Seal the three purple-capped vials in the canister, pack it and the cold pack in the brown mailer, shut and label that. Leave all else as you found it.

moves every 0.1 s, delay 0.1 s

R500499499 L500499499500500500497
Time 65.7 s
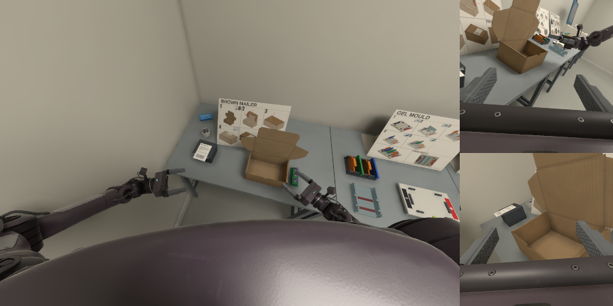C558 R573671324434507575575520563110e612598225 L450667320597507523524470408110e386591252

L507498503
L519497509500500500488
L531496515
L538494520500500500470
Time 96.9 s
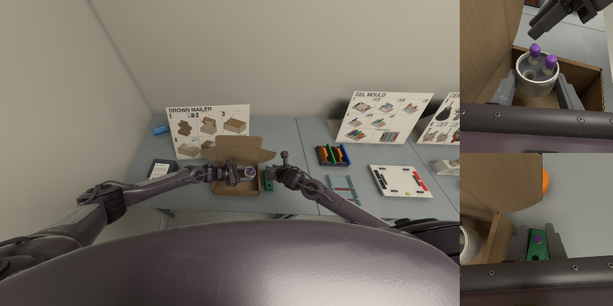C558 R553678340486577563598500522024e613599241 L526677331589542519521500402052e417605275

R499520499
R499519499
R499513499
hold
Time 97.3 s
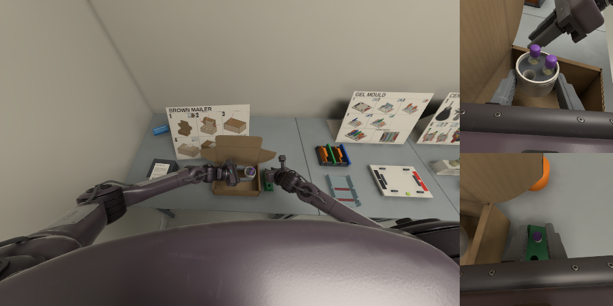C558 R553686340486577563598500522024e609603241 L526677331589542519521500402052e417605275

hold
R499499499500500499486
hold
hold
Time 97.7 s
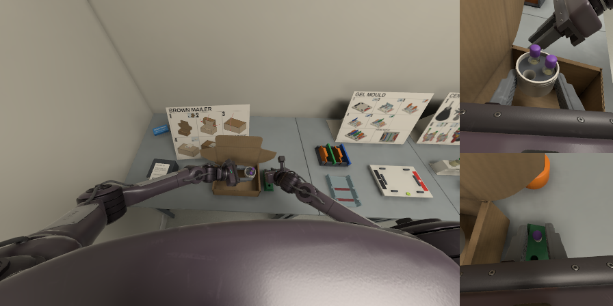C558 R553686340486577563598500522024e609603241 L526677331589542519521500402052e417605275

R500499499
hold
hold
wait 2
R499487499e502498497
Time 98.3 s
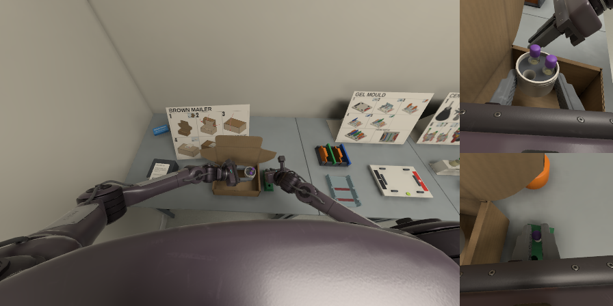C558 R553686340486577563598500522012e609603241 L526677331589542519521500402052e417605275

R499475499
R498468497
R495464496500502500500
R486463490500505500500
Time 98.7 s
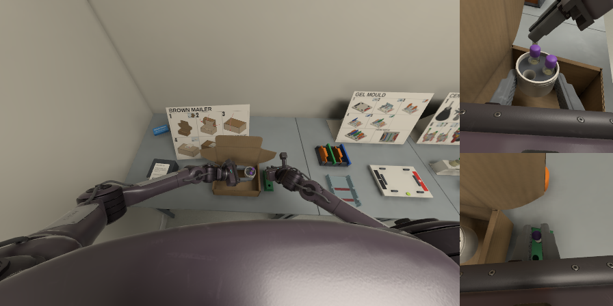C558 R552675340487577563598500521012e613598240 L526677331589542519521500402052e417605275

R477463484501507500500
R473465481500508500500
R474468482500508500500
R480475487501506500500
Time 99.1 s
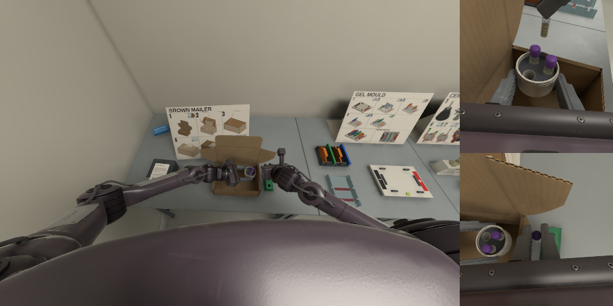C558 R543659333493577564599500511012e613599240 L526677331589542519521500402052e417605275

R487483491500504500500
R493491495
hold
hold
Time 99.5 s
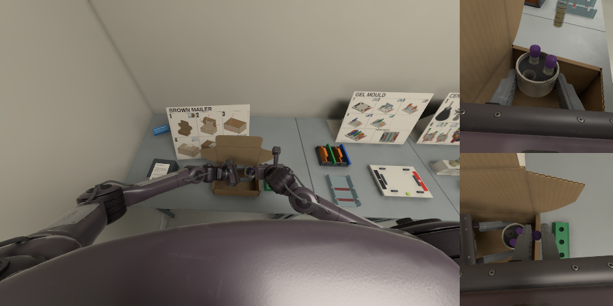C558 R538653330496577564600500506012e612600242 L526677331589542519521500402052e417605275

hold
R485500502e489511511
R471500507e480519524
R466501510e476519531
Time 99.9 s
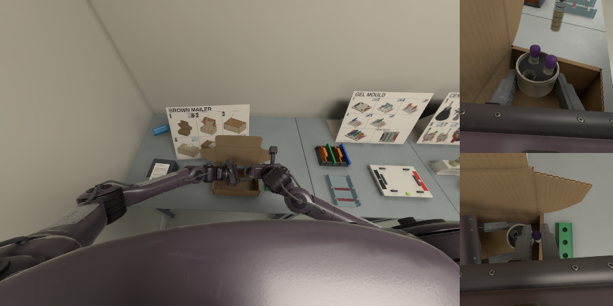C558 R534653331496577564600500506012e610602244 L526677331589542519521500402052e417605275

R468504509e476515529
R479510504e483510517
R491516500e490507504
R498519498e493506497
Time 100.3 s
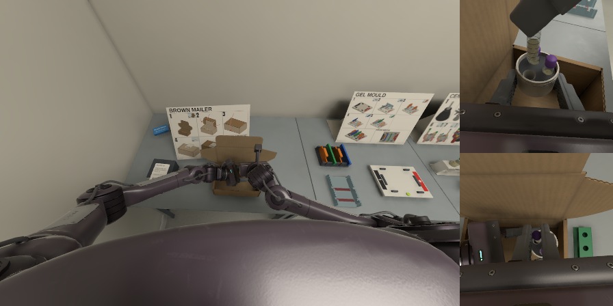C558 R524658335497577564600500505012e602608255 L526677331589542519521500402052e417605275

R500520498e494505495
R500520498e494505495
R500519499500500500505
R499511499
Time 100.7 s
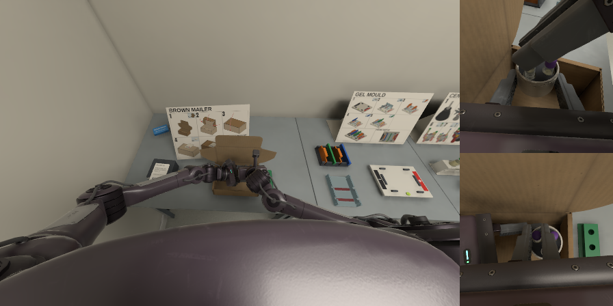C558 R523667335496577564600500506012e599610254 L526677331589542519521500402052e417605275

hold
hold
R500499498
hold
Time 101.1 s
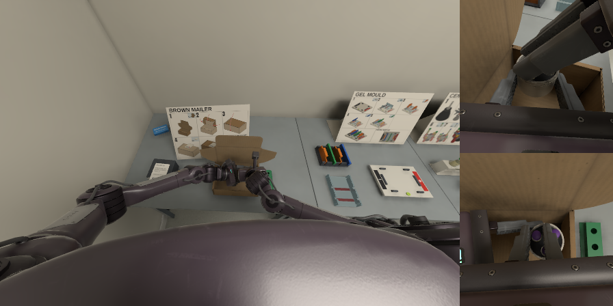C558 R523668335496577564600500506018e599610254 L526677331589542519521500402052e417605275

hold
hold
R500486499
R503472499501500501507
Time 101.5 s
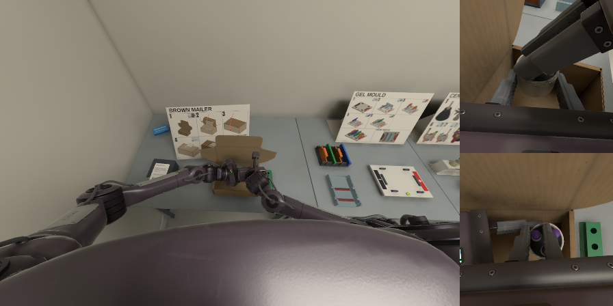C558 R523666334496577564600500506018e600610254 L526677331589542519521500402052e417605275

R513463499505499503500
R523461498508498505516 L500497498
R533462503508499507500 L499490492500499500500
R539466509506499508525 L498481486500498500500
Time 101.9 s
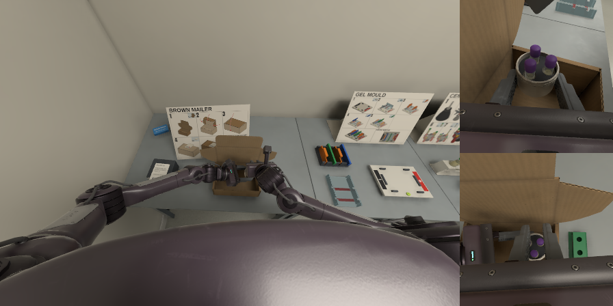C558 R533649335490570571599507507024e613599248 L526675330588542520522500402052e415605274

R538475517502500508500 L497475479500497499500
R537483524498502507512e517474497 L496473474500496499500
R537492531493504506500 L495481468500496499500
R537500535489507505509 L494491465501495499500
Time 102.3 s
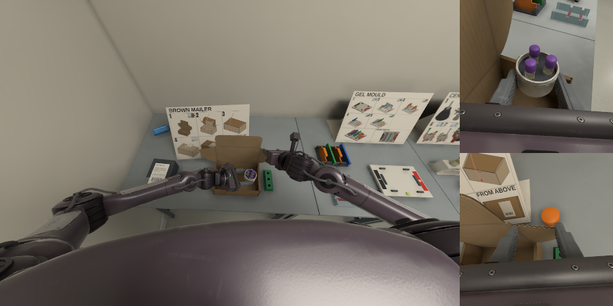C558 R550642346484570570598518505051e622587246 L524665319587542525527500404052e405603267

R533510539485510504500 L495501469501496499500
R525521539481512503508 L497506478500497500500
R513532534478513502500 L498506489
R501540528476514501506
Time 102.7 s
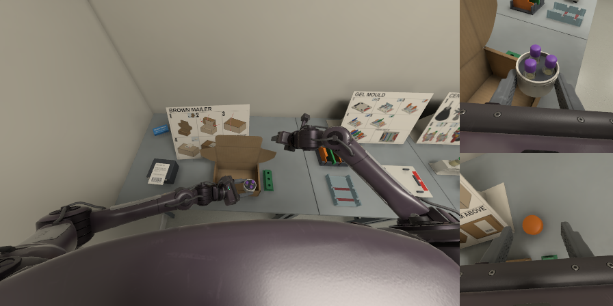C558 R562651364490586551596522481068e609599264 L523667309586542529532500405052e401605260

R488543519476513500500 L499500499
R478545510477512499504
R475544504479512498500
R476540502482511498500
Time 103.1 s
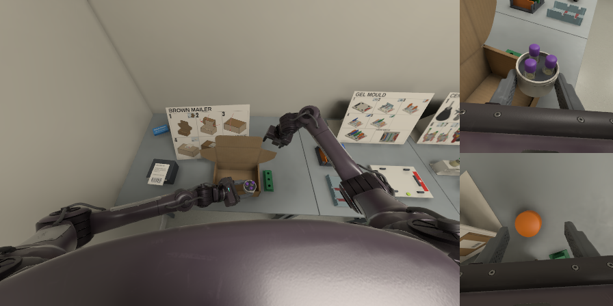C558 R554671369497598519590511457078e586602286 L523667309586542529532500405052e402605259

R479534501485509498500e453492531
R484526499488507499500
R490517498492505499500
R498506498497503499503
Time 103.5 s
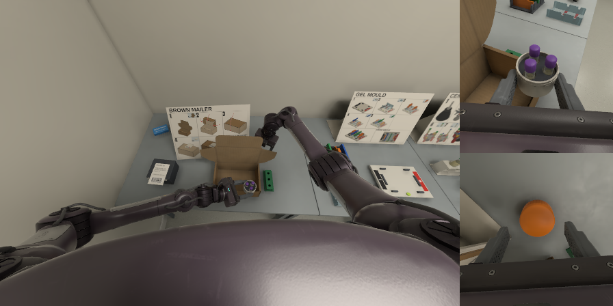C558 R546683370500600500585500447078e570598298 L523667309586542529532500405052e402604259

R501500498500501500500
hold
hold
hold
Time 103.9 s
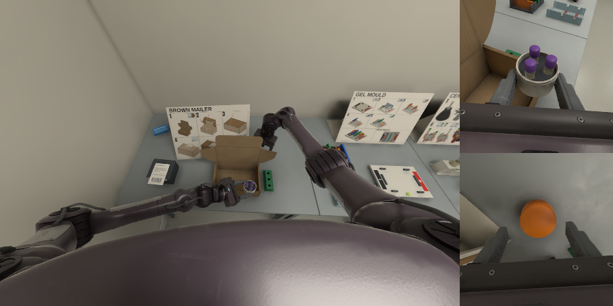C558 R546683370500600500584500446081e570598298 L523667309586542529532500405052e402605259

hold
hold
hold
R501499497
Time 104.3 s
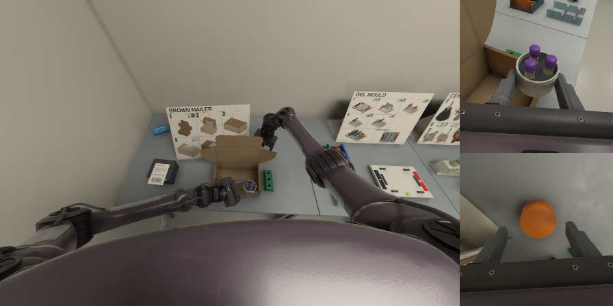C558 R546683370500600500584500446081e570598298 L523667309586542529532500405052e402605259

hold
hold
R500498499
hold
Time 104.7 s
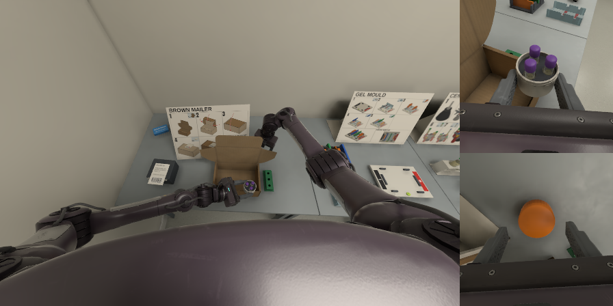C558 R547683370500600500584500446081e570598298 L523667309586542529532500405052e402605259

R500500498
R500510497
R501520496
R500522497
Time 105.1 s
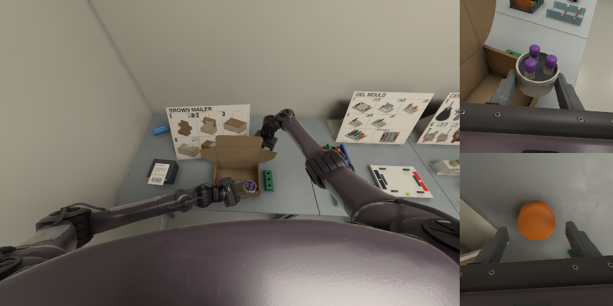C558 R547688369500600500584500446081e569598298 L523667309586542529532500405052e402605259

R500519498
R500510499
R500502498
hold
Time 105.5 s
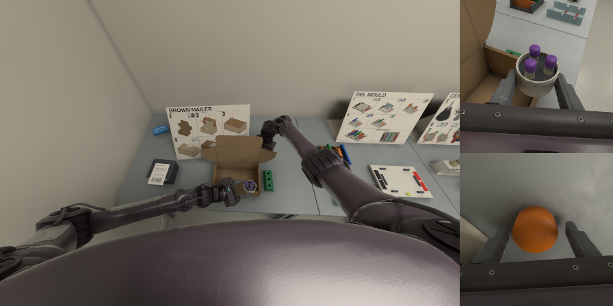C558 R547693369500600500584500446081e567598298 L523667309586542529532500405052e402605259

R500499498501500500476
hold
hold
hold
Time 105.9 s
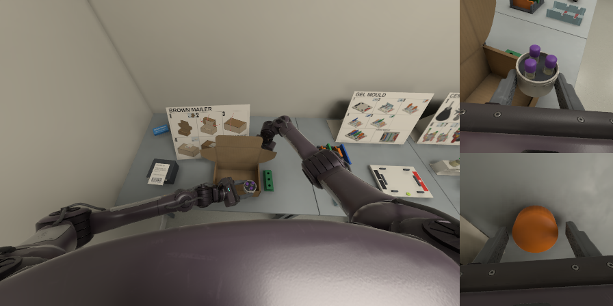C558 R547694369500600500584500446081e568598298 L523667309586542529532500405052e402605259

hold
hold
hold
hold
R500484498500498500490
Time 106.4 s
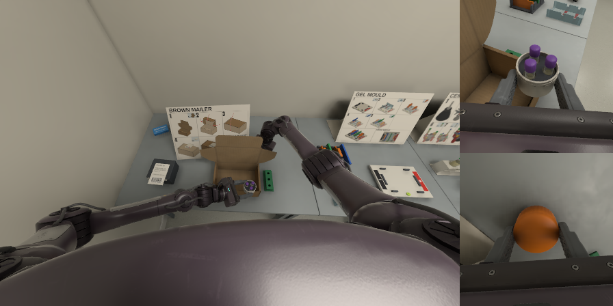C558 R547694369500600500584500446060e568598298 L523667309586542529532500405052e402605259

R500467497500495500500
R501454494500486500500
R502449490499478500500
R502461491499482500500
